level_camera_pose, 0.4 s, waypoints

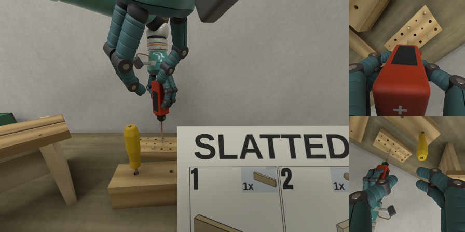R -39 18 209, -25 85 46, -75 13 -64, 30, tips 0 -24 146, 12 23 147, -12 22 147. L -45 110 394, 2 100 -4, -70 5 71, 34, tips 0 24 143, 12 -28 146, -12 -28 146. Base. Head 0 22. Camera 1069, 0 38 93, 100 0 0
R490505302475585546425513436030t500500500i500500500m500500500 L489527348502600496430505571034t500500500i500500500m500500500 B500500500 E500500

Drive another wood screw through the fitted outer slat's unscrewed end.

Rm500501500 L489529348502600495430505571020t500458475i500540482m500540481
